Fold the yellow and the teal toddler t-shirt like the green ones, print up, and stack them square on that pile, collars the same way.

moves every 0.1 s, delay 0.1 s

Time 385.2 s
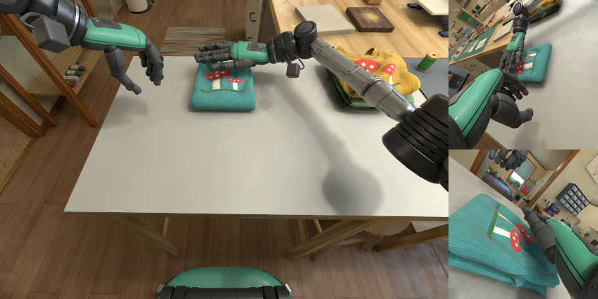C556 R504595373453588507413453514026t556604575i526642599m504648609r482645597l460623585e576557292 L458570338505600504424507436027t515474624i521432625m504433625r487432622l472430609e399571265 E500546

R515479470499505496500e545492481
R515479469499505496500m500499500e541488480
R513480468498506494500
R512482469497508492500
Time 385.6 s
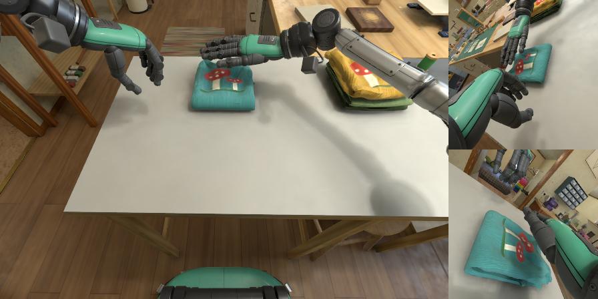C556 R509587363459591509412458520028t556604575i526642599m504651605r482645597l460623585e595554284 L458570338505600504424506436027t515474624i521432625m504433625r487432622l472430609e399571265 E500546

R511483470496510491500m500505494
R512484471496511490500
R511486472496510490500m500506493
R510488474496509491500
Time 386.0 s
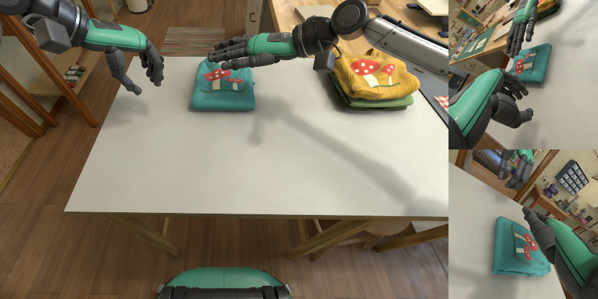C556 R516579350473596510411471535027t556604575i526642599m504649607r482645597l460623585e607545277 L458570338505600504424506436027t515474624i521432625m504433625r487432622l472430609e399572265 E500546

R508492479496507493500
R506494486497505495500m500499500
R503497492
Rm500503496
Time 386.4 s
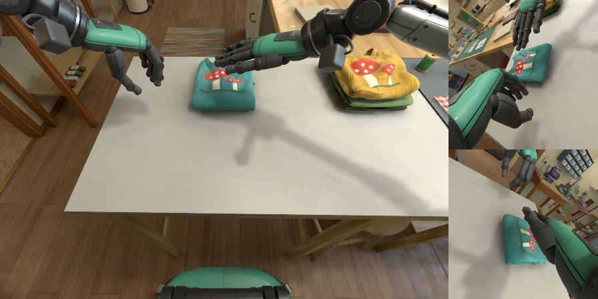C556 R520576341484598508413482545027t556604575i526642599m504650606r482645597l460623585e612540274 L458570338505600504424506436027t515474624i521432625m504433625r487432622l472430609e399572265 E500546

R500499500500500500500
hold
hold
Ri500499500
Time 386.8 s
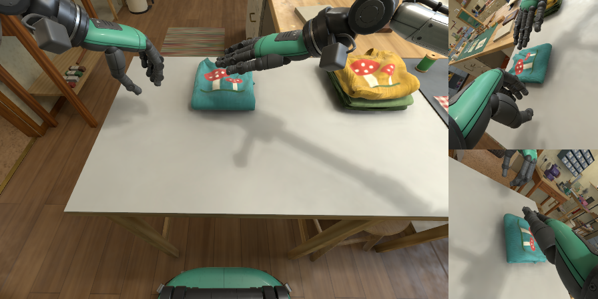C556 R520575340485599508413483546027t556604575i526642599m504650607r482645597l460623585e612539273 L458570338505600504424506436027t515474624i521432625m504433625r487432622l472430609e399572265 E500546

R500500499t510492504i499495505m500503497r500500501
Rt522468520i497485514m500491507r501495506l501499502
Rt514437538i496475518m500476515r503487512l503496506
R500500500t481414546i496475516m500462518r505472520l507489512
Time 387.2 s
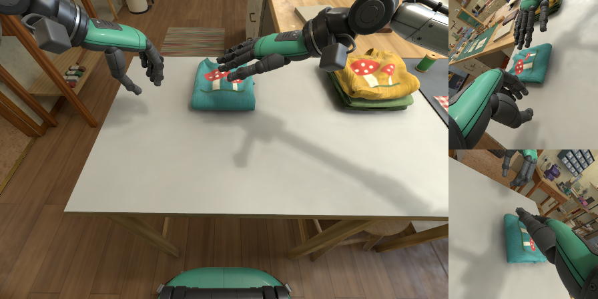C556 R520575340485599508413483546035t572588584i524630610m504646611r482642600l460623586e612539273 L458570338505600504424506436027t515474624i521432625m504433625r487432622l472430609e399572265 E500546

Rt442412532i498480511m500465511r504475516l509488512
Rt448440514i499490504l509486511
Rt464468500r501486505
Rt485488497l502495503
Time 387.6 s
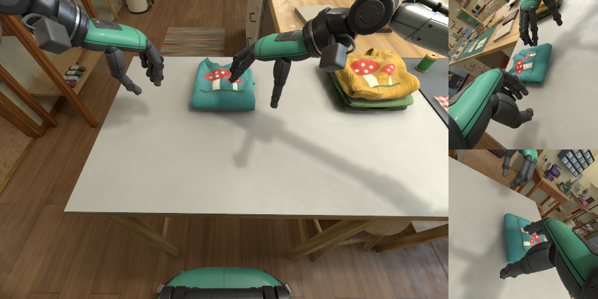C556 R520575340485599508413483546096t525495625i521604625m504607626r487615619l470608600e612539273 L458570338505600504424506436027t515474624i521432625m504433625r487432622l472430609e399572265 E500546

Rt493502500i500499501m500497500r501490502l501496503 Lt500504500i500496500m500496500r500496500l500496500
R500499500500501500500t497510501i500494500m500491500r500490501l501494504 L502500500501499499500t500508500i500492500m500492500r500492500l500492500
R501499500500502501500t499513501i500491500m500488500r500487501l501491505 L504500501
R502500500501503501500t500511500i500489499m500489499r500487500 L507501501501498498500
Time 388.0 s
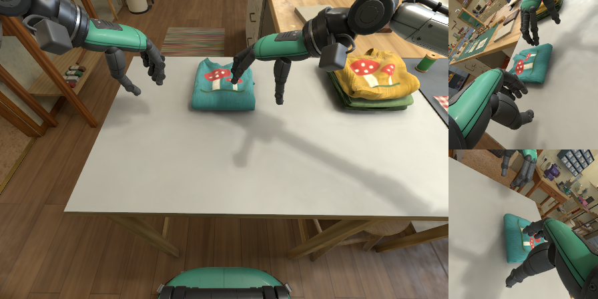C556 R520575340485599508413483546090t515494624i521598626m504601626r488602621l472601604e612539273 L459570338506600505424508435037t515479624i521427625m504427625r487427622l472425609e399572265 E500546

R503500501501504501500i500490500m500489500r500488500l501491504e504496496 L510501502502498498500
R503501501501505501500i500489500m500488500r500489500l500492503 L512502502503498497500
R503501501501506502500t500502498i500487500m500488500r500488500l500492502 L512502502503497497500
R502502500501506502500t500507500i500489500m500488500r500488500l500490501 L512503501502497497500
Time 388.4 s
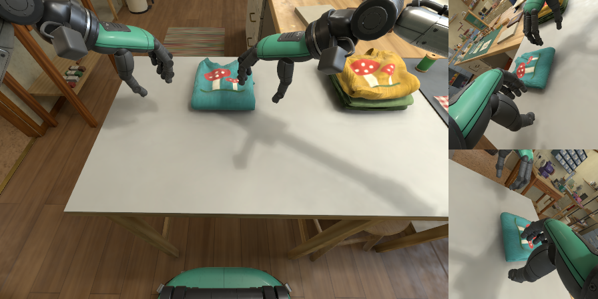C556 R521575341484598510416481551067t515504625i521584626m504586626r488586622l472590609e614538272 L463571339509599508426512433042t515482624i521424625m504425625r487424622l472422609e401573265 E500546

R501501500501506502500t500512500i500495500m499495500r500495500l500489500 L513504502503497497500
R501501501501506502500t500512500i500497500m499495500r500496500l500495500 L513504502503497497500
R501502500501506502500t500502500i500497500m500498500r500498500l500496500 L512504502503497497500
R500503500501506501500t501514498i500490498m500493498 L511505501503497497500
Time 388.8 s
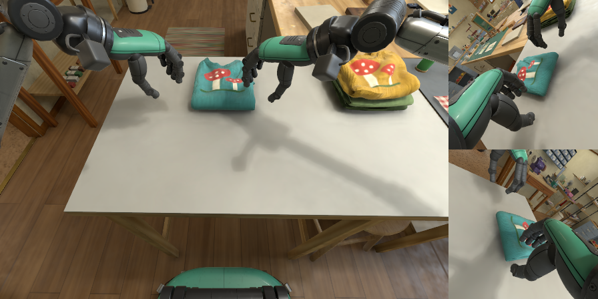C556 R522576341482598513422478558047t515515624i521576626m504578625r488578622l472580609e615539270 L468573340512599512430517431043t515482624i521424625m504425625r487424622l472422609e402576264 E500546

R500503500501506501500t500502500i500499500m500498500 L511505501503498497500
R499503500502505501500t500512498i500496499m500497499 L511505501502498497500
R499503500502505502500t499497501i500505501m500502501 L510506501502498497500
R498504500501505502500 L510507500502497498500
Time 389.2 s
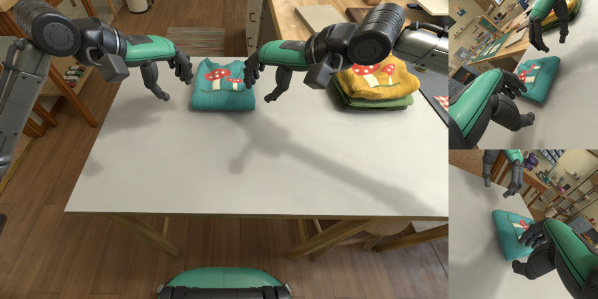C556 R521578342482597517427475564035t516523624i521571625m504574625r488576622l472578609e616539269 L473575341516598516433522429043t515482624i521424625m504425625r487424622l472422609e404579263 E500546

R498505499501506501500 L510508500503497498500
R497506499502506501500i500502500 L511509500503498498500
R496507499502505502500 L510509500502498498500
R496507499501505502500 L509509500502498498500
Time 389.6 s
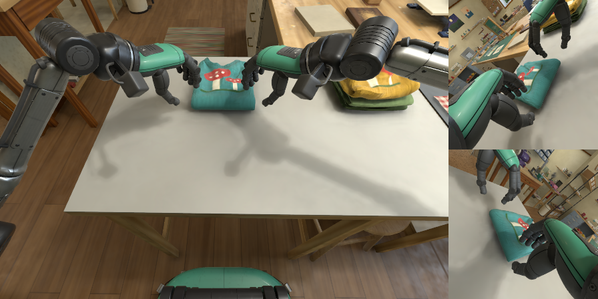C556 R520580341481596520433472569041t515519625i521575625m504575625r488576622l472578609e616541268 L477579341517596520436527428043t515482624i521424625m504425625r487424622l472422609e406582261 E500546

R496505499501505501500 L508508500502498498500
R496504499501504501500 L506507500502499498500
R497503499 L504505500
hold
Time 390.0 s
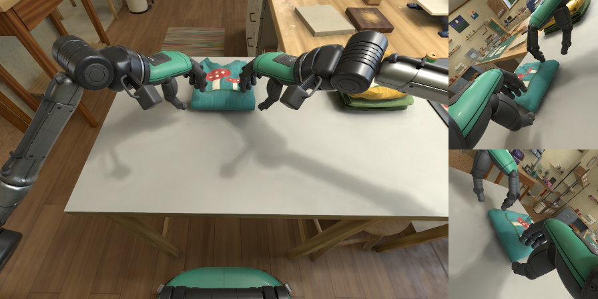C556 R519582341480595522438470573042t515519625i521575625m504575625r488576622l472578609e615543268 L480582342519595523439530427043t515482624i521424625m504425625r487424622l472422609e408584259 E500546

hold
R500500500 L500500500500499500500
hold
hold
hold
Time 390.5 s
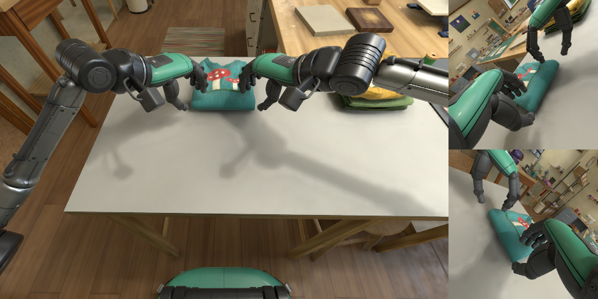C556 R519582341480595523438470572042t515519625i521575625m504575625r488576622l472578609e615543268 L480582342519595523439530426043t515482624i521424625m504425625r487424622l472422609e408585258 E500546

Le487489503
L500500499e474476506
L499501499e469468507
Le472467506
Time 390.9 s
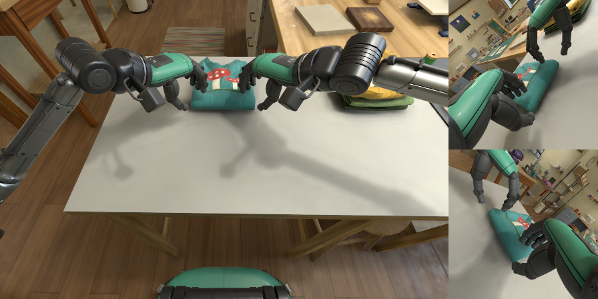C556 R519582341480595522438470572042t515519625i521575625m504575625r488576622l472578609e615543268 L480582341519595523439530426043t515482624i521424625m504425625r487424622l472422609e403580259 E500546

L500500499e476467506
L500500499499501500500e480467506
L500501499e483468506
Le489478503
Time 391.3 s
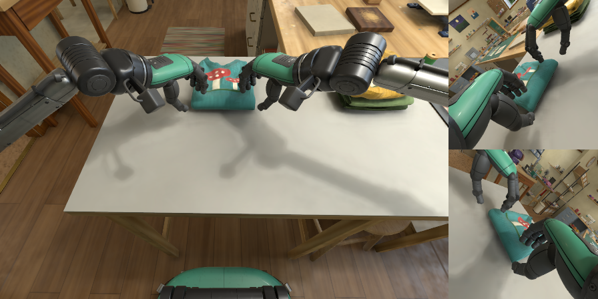C556 R519582341480595523438470572042t515519625i521575625m504575625r488576622l472578609e615543268 L480582342519595523439530427043t515482624i521424625m504425625r487424622l472422609e393567262 E500546

hold
hold
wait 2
R500501500 L500501500
R500504500 L500504500
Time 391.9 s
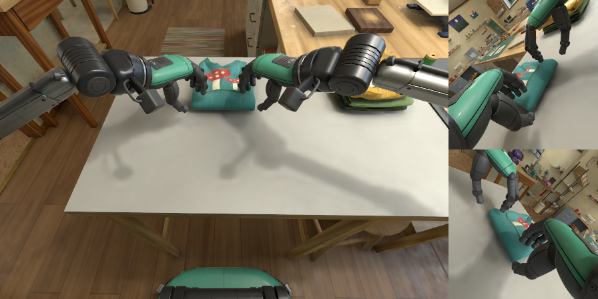C556 R519583341480595522438470572042t515519625i521575625m504575625r488576622l472578609e615543268 L480583342520595523439530427043t515482624i521424625m504425625r487424622l472422609e390562263 E500546

R499507499 L500507499
R499508499 L501508499
R499510500 L501509499
R499511500 L501510500
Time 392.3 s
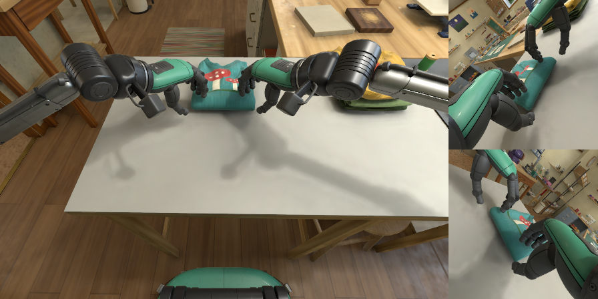C556 R518585341481595522438470572042t515519625i521575625m504575625r488576622l472578609e615544268 L480585341519595523439530427043t515482624i521424625m504425625r487424622l472422609e390562262 E500546

R499511500e499501501 L501511500
R499509499 L501510499
R500506500 L501507499
R499505499 L501505499
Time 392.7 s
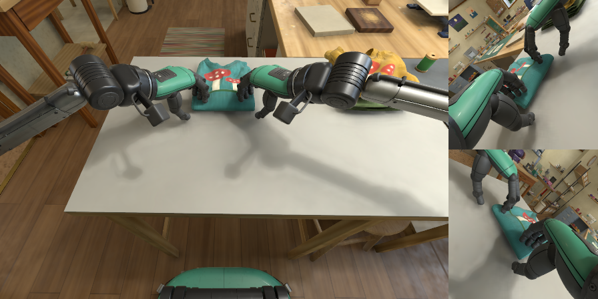C556 R518589341481595523438470572042t515519625i521575625m504575625r488576622l472578609e615545269 L481589341519595523439530427043t515482624i521424625m504425625r487424622l472422609e391564261 E500546

R500503500
L500502500
hold
Lt501500501
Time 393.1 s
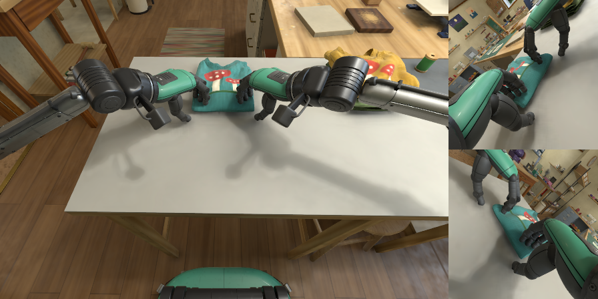C556 R518591341480595523438470572041t514519625i521575625m504575625r488576622l472578609e614546269 L481590341519595523439530427042t515481624i521424625m504425625r487424622l472422609e391564261 E500546

hold
Rt501499499
R500502501t501498499 L500503500
R500503501 L500504500t501501500
R500503500
hold
Rt501498501 L501504501
